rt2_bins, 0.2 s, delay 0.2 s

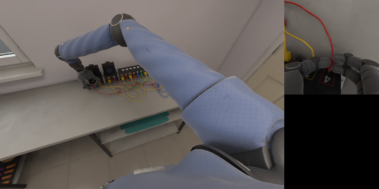R 908 151 38, 12 -15 -98, -10 98 -17, 3, tips 0 -14 159, 15 11 160, -15 11 161. Base. Head -19 49. Camera 133 -26 709, 62 -21 -76, -32 -95 0

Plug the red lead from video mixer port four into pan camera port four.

0 128 128 128 128 128 128 255 128 133 125 128 124 126 128 124 125 128 128 128 128 128
